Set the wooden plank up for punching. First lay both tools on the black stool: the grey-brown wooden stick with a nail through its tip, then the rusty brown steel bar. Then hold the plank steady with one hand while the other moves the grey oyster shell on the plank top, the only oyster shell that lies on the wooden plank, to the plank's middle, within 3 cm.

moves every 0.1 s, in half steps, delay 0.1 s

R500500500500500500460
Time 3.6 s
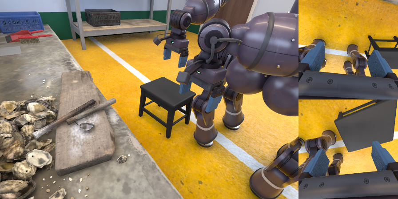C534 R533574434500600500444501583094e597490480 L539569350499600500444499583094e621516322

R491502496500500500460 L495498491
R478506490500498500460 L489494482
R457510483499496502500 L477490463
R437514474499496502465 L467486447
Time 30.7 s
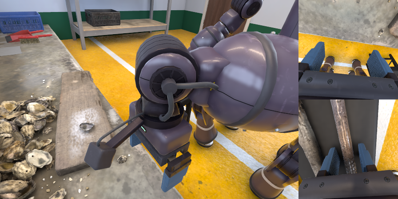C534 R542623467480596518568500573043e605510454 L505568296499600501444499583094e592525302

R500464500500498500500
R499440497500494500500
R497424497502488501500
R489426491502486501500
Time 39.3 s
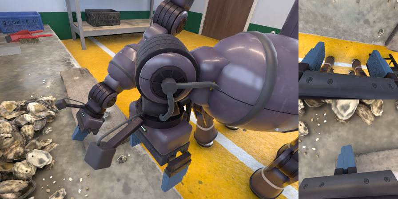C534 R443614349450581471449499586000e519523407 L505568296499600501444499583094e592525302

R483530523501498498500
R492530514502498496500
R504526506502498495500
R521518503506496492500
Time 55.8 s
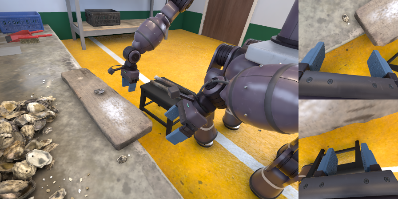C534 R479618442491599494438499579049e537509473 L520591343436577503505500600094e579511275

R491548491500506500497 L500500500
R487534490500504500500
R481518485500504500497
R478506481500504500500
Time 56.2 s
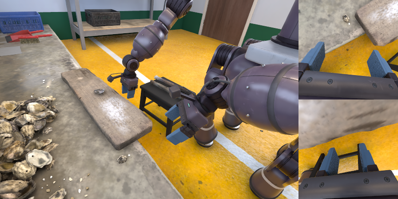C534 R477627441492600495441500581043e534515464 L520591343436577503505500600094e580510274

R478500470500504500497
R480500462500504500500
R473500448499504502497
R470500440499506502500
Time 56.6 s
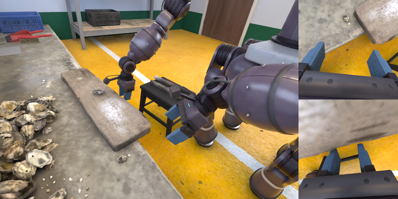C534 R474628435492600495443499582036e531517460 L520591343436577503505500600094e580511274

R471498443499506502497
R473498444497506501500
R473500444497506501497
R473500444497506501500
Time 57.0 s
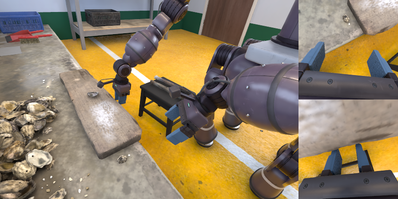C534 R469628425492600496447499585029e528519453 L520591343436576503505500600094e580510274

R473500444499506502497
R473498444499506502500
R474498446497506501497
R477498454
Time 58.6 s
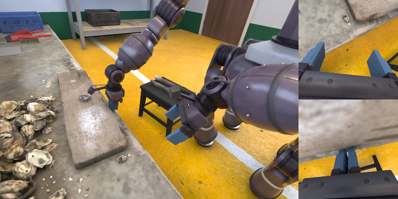C534 R463628411491600496451500587006e522521441 L520591343436577503505500600094e580510274

R513478510500500500540
R520456514500500500540
R518436513500500500540
R515416511500500500540
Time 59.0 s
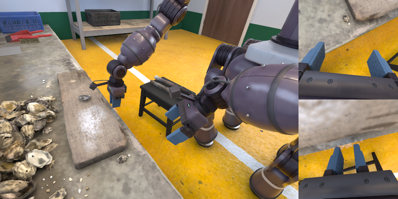C534 R466621413491600496452499588032e526520448 L520591343436577503505500600094e580510274

R515404511500500500540
R515406511500500500540e517466574
R516414509500500500540
R510434507500500500540
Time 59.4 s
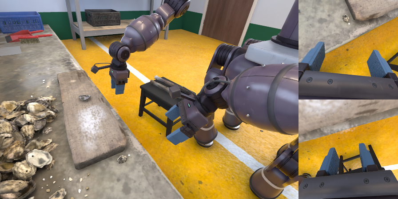C534 R469602415491599496452499588046e531514463 L520591343436577503505500600094e580511274

R506454505500500500540
R504478502498500499530
hold
R498498499500500500500
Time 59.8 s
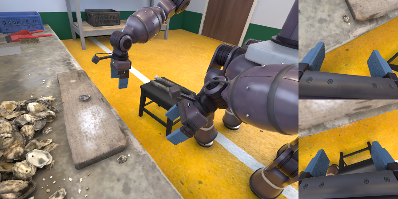C534 R471594416491599495452500588094e533511470 L520591343436577503505500600094e580511273

hold
hold
hold
hold
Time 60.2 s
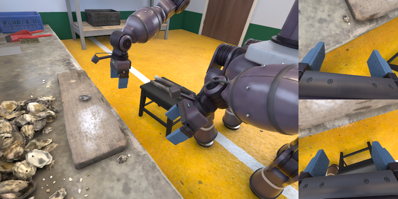C534 R470594416491599496452499588094e533511470 L520591343436577503505500600094e580511273

hold
hold
hold
hold
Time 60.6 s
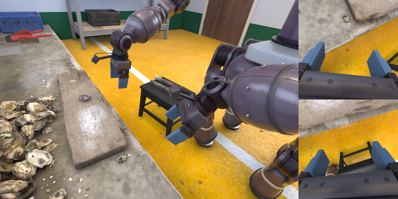C534 R470594416491599496452499588094e533510470 L520591343436577503505500600094e580511273

hold
hold
hold
hold
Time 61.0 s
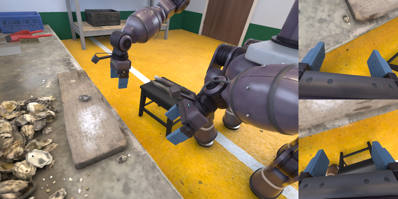C534 R470594416491599496452499588094e533510470 L520591343436577503505500600094e580511273

done
